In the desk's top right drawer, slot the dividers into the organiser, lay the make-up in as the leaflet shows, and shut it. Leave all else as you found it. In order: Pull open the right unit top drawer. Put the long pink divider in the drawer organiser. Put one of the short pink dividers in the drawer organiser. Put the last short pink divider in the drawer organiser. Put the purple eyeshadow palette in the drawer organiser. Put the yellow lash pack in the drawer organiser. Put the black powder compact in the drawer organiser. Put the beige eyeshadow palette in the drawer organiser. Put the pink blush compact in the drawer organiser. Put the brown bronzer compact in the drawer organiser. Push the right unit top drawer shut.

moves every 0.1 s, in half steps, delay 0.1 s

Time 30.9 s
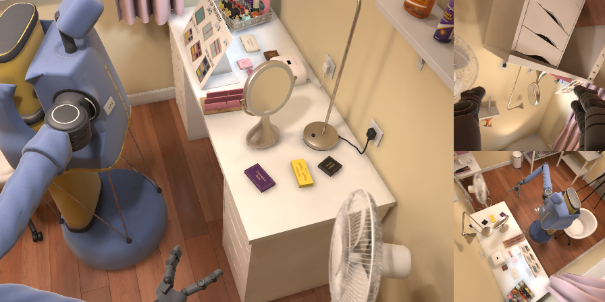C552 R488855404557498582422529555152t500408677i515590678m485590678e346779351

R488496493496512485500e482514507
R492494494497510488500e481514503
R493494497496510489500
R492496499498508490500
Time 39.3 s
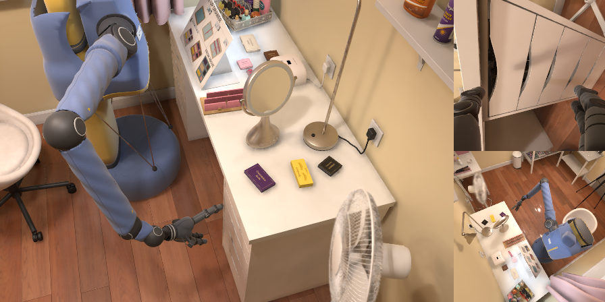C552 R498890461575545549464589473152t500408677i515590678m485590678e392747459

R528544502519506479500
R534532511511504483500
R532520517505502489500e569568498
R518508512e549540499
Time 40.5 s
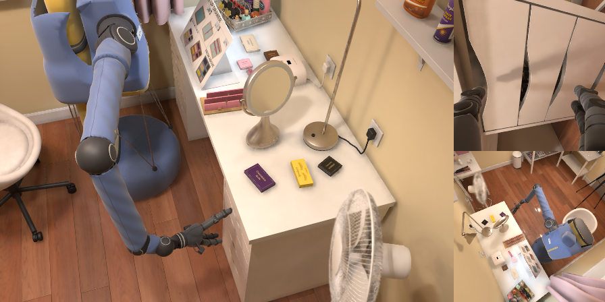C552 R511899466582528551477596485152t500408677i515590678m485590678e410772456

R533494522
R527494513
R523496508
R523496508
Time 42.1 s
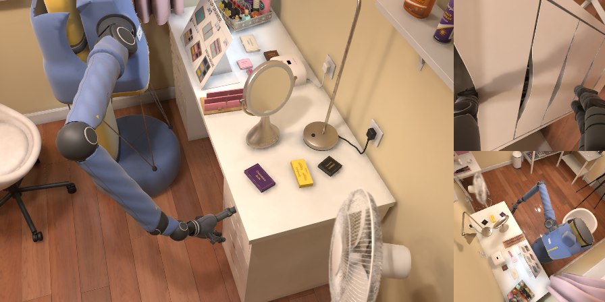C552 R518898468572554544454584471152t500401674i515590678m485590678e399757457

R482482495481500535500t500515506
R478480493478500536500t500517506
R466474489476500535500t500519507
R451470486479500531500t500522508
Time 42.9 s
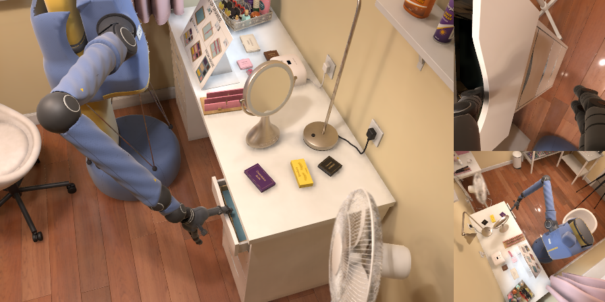C552 R499891461548583529429556457152t500414678i515590678m485590678e390733462

R399496470496498507500t500509503
R398498469t500507503
R395498470498500506500t500505502e474478514
R395498470t500504502
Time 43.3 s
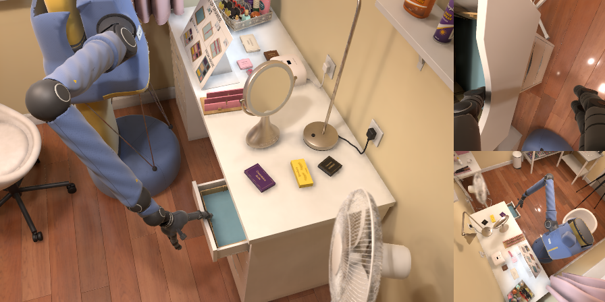C552 R478890455545585527428553455152t500414678i515590678m485590678e384724466

R396498471t500504502
R395498470t500502502
R395496470498500503500e474488509
R396496471t500503501e476492508
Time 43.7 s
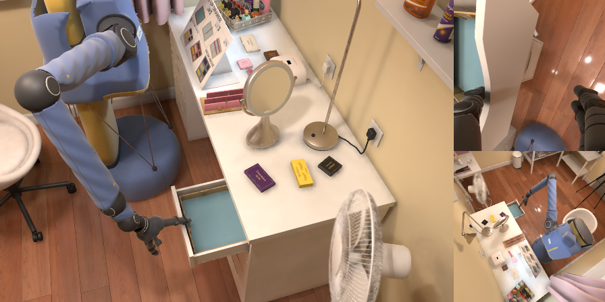C552 R457890448544585527427552456152t500412678i515590678m485590678e377719470

R396496471t500503501e478496507
R396498471499498502500e479498505
R406496475499498502500t500502501e481502504
R415496476e482504502
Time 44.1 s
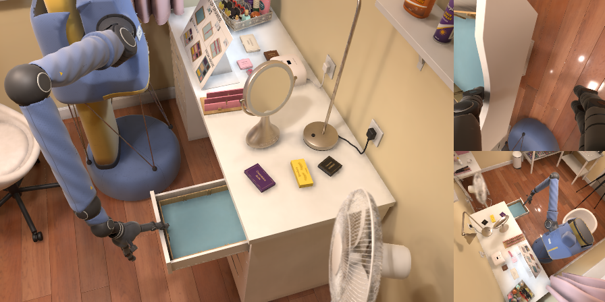C552 R436890442543586526426551455152t500410677i515590678m485590678e371716472

R435498482t500502501e486508500
R451498486e492510497
R462498489t500502500e495510497
R465496491e494508498
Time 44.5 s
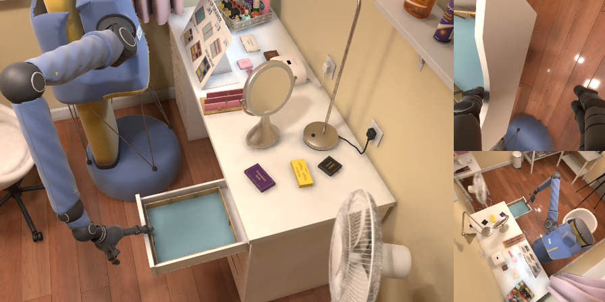C552 R423889437543586526426551455152t500408677i515590678m485590678e367715474

R475484495e494500501
R485470497e496490507
R497454501e497478512
R507444504t500499500e498470518
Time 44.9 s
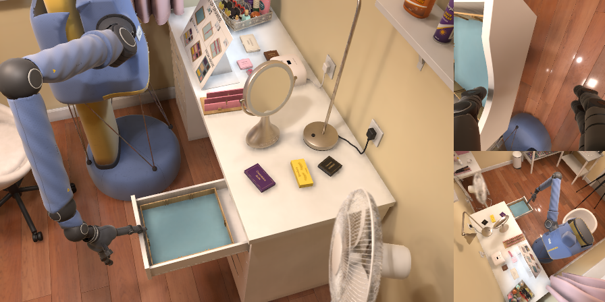C552 R418886436543586526426550455152t500411677i515590678m485590678e365713476

R508442506t500498500e498470518
R509450504e498478513
R506472502t500499500e499492504
R503490502e501506496
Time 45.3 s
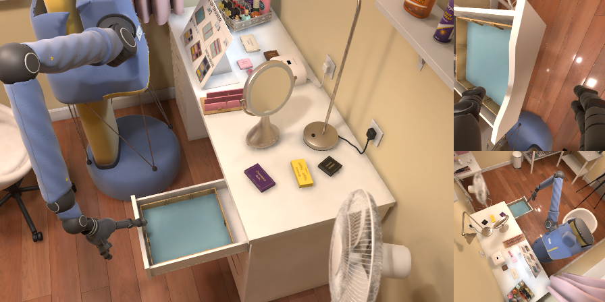C552 R419875437543587526426550455152t500409677i515590678m485590678e364705481

Re501512491
hold
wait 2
R503498502
hold
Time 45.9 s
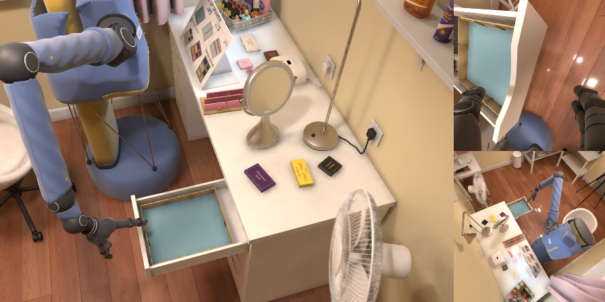C552 R420874437543586526426550455152t500408677i515590678m485590678e364704481

R502498504
hold
hold
hold
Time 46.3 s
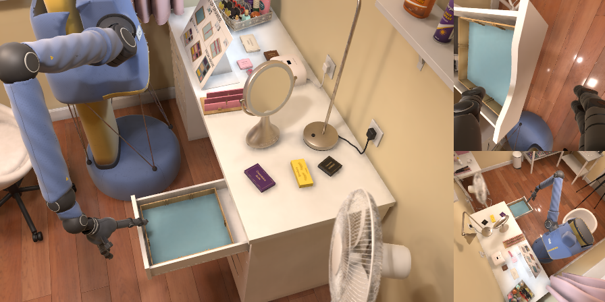C552 R420875437543586526426550455152t500408677i515590678m485590678e364704481

R502496501
R502492501
R499484502e502498494
R499478502e501490491
R502472501e501484491
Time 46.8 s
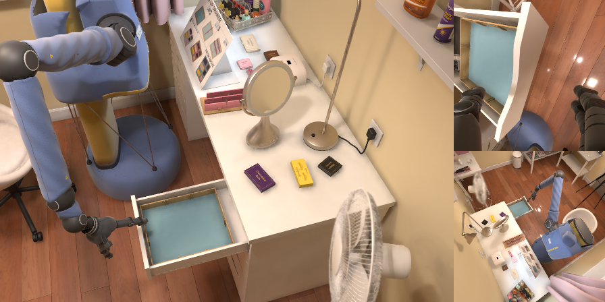C552 R420872437543586526426550455152t500408677i515590678m485590678e364703481

R502466501e503480492
R501460503e504472493
R501454503e502468494
R501448503e501464496
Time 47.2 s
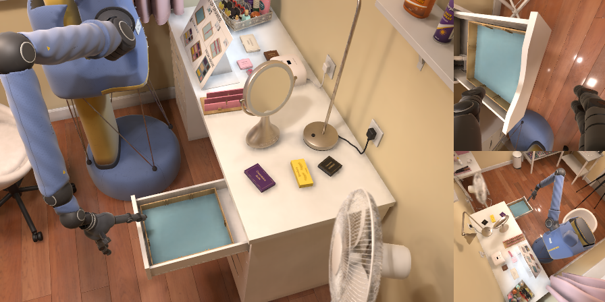C552 R420865437543586526426550455152t500408677i515590678m485590678e364696481

R502446501e502462497
R502450501e503466495
R502456501e502470494
R501462503e501476491
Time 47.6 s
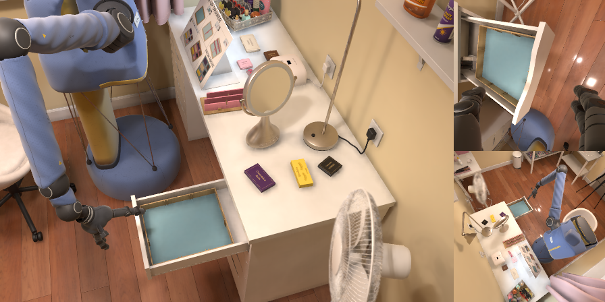C552 R420854437543586526426550455152t500408677i515590678m485590678e364685482

R499460502e501474491
R500458500e503470492
R502460501e503472492
R501460503e501474491
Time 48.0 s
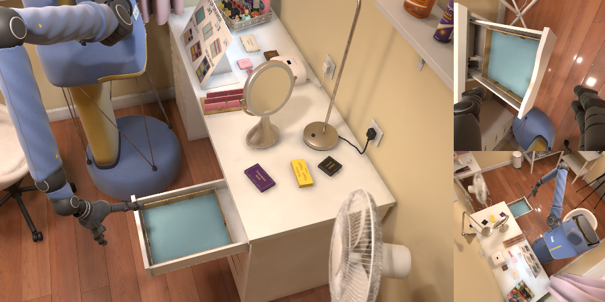C552 R420846437543586526426550455152t500408677i515590678m485590678e364677482

R501458503e501470491
R502454501e503468492
R502456501e503470492
R501458503e503472492
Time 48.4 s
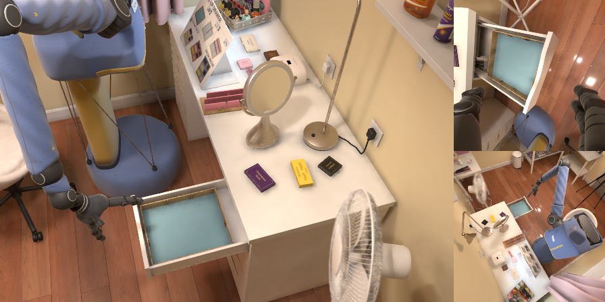C552 R420837437543586526426550455152t500408677i515590678m485590678e364668482

R501458503e503472492
R501460503e501472491
R502454501e501468491
R502450501e503466492
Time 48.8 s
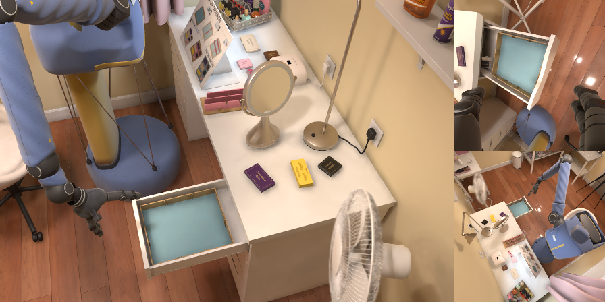C552 R420829437543586526426550455152t500408677i515590678m485590678e364659482

R501454503e503468492
R501458503e503470492
R501458503e503472492
R502458501e503472492
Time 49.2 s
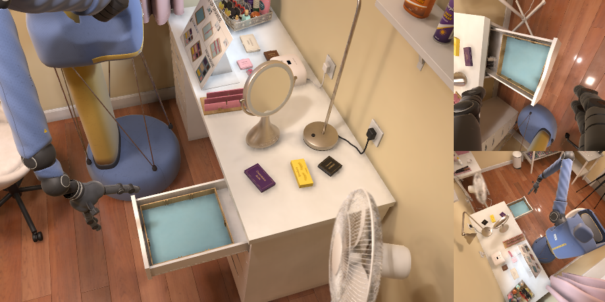C552 R420819437543586526426550455152t500408677i515590678m485590678e364650482

R502458501e501472491
R501456503e501470491
R501454503e503468492
R501456503e503470492
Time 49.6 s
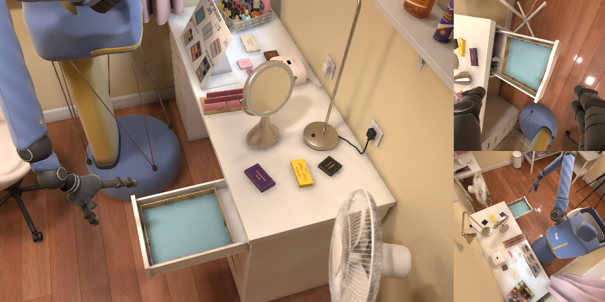C552 R420810437543586526426550455152t500408677i515590678m485590678e364641482

R501456503e503470492
R501458503e501472491
R502458501e501472491
R502458501e503472492
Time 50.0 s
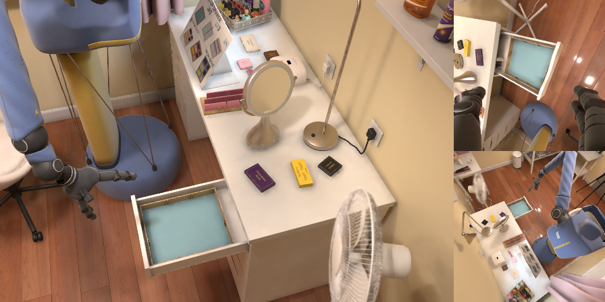C552 R420801437543586526426550455152t500408677i515590678m485590678e364632482

R501456503e503470492
R501456503e503470492
R501456503e503470492
R501456503e503472492
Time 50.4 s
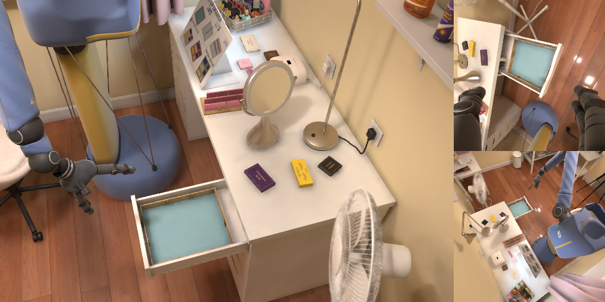C552 R420792437543586526426550455152t500408677i515590678m485590678e364623482

R503458502e501474491
R503460502e502474489
R501458503e504472491
R501456503e503470492
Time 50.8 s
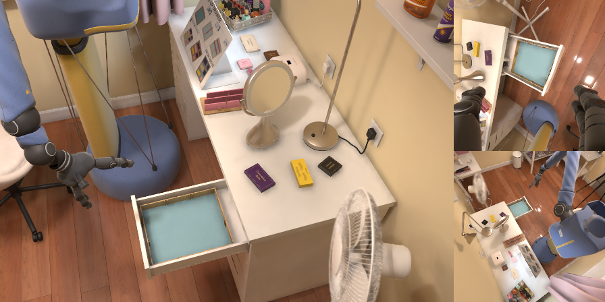C552 R420784437543586526426550455152t500408677i515590678m485590678e364615482

R501460503e502474489
R501468503e503480485
R502474501e503486485
R502482501e502494489
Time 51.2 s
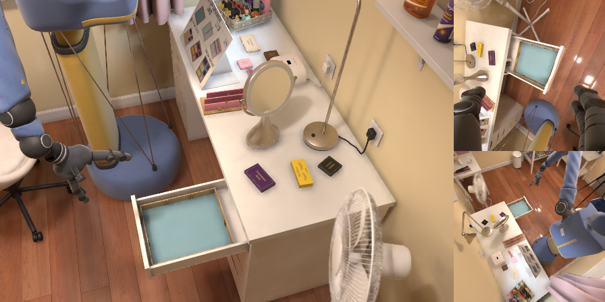C552 R420776437543586526426550455152t500408677i515590678m485590678e364606481

R502488504
hold
hold
hold
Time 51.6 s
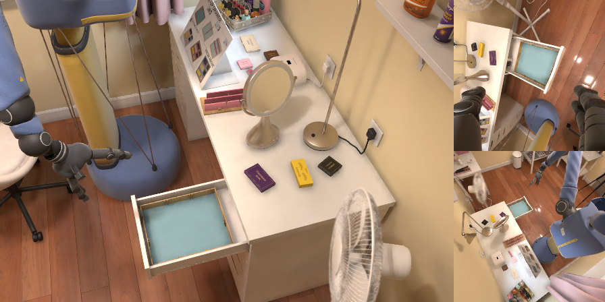C552 R420775437543586526426550455152t500408677i515590678m485590678e364604481

hold
R501494503
R501484503e504498491
R502468501e504482491
R502452501e503470492
R501446503e502464497
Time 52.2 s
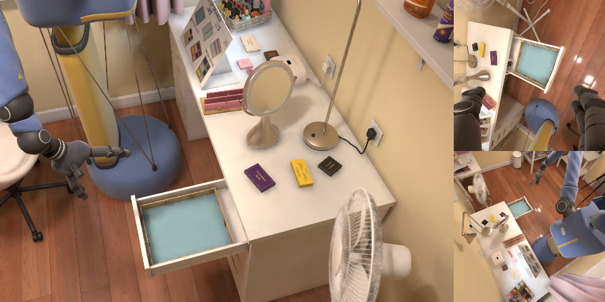C552 R420771437543586526426550455152t500408677i515590678m485590678e364601481

R501450503e502466494
R501456503e502472489
R501466503e503478485
R501482503e505494486
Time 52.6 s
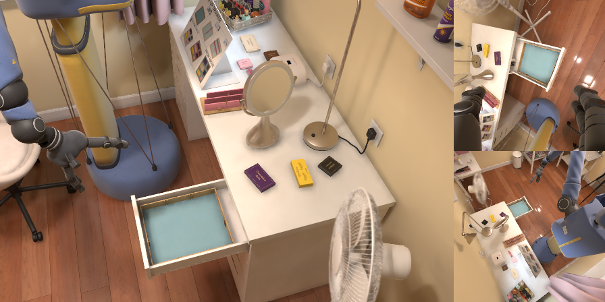C552 R420761437543586526426550455152t500408677i515590678m485590678e364591482

R503494502e502508489
hold
hold
hold
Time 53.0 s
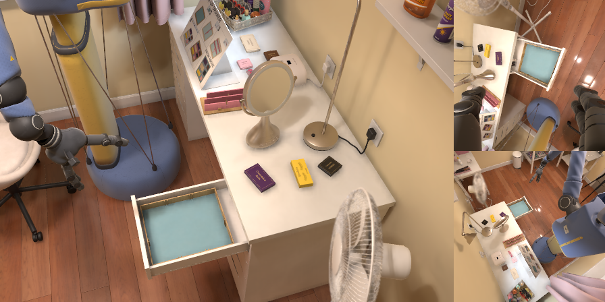C552 R420759437543586526426550455152t500408677i515590678m485590678e364589481

E499501
E484503
E456507
R501498503 E421513
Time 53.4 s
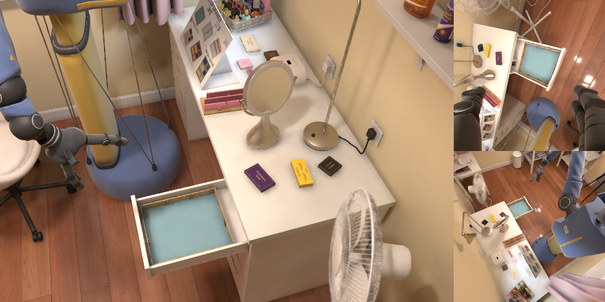C552 R420759437543586526426550455152t500408677i515590678m485590678e364588481

E393517
E379520
E383519
E404515
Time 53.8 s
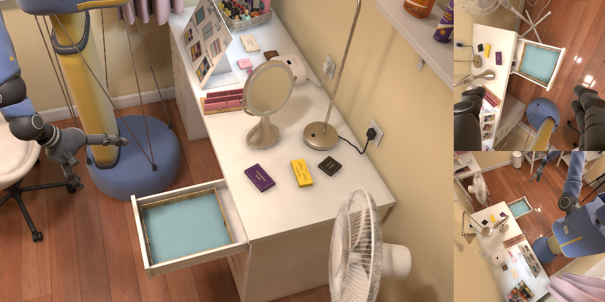C552 R420759437543586526426550455152t500408677i515590678m485590678e364588481

E439510
hold
hold
hold
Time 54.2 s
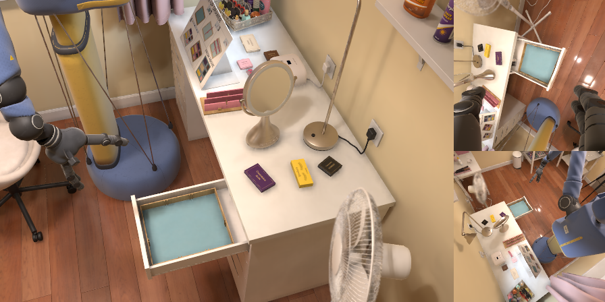C552 R420759437543586526426550455152t500408677i515590678m485590678e364588481

hold
hold
hold
R507484517490498502500t500503500i500497500m500497500
R514476536482500501500t500512500i500488500m500488500
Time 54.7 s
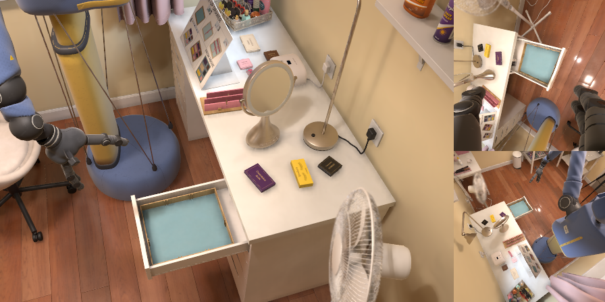C552 R420759437543587526426550454152t500408677i515590678m485590678e364588481

R520504562476506500500
R527542579473514498500t500510499i500489499m500489499
R527566581473518496500t500507499i500489499m500489499
R529574578477516496500t500506500i500489500m500489500e487554468
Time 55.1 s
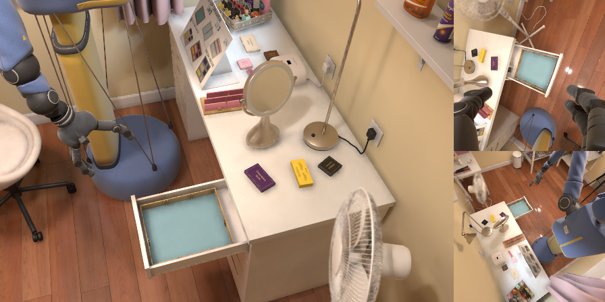C552 R425763450544589507424541451131t500422677i515576678m485576678e364582485

R529576578479514497500t500506500i500488500m500488500e492568461
R531574580481514497500t500507500i500487500m500487500
R531568582483512497500t500507500i500488500m500488500
R534566584483510497500t500508499i500488500m500488500
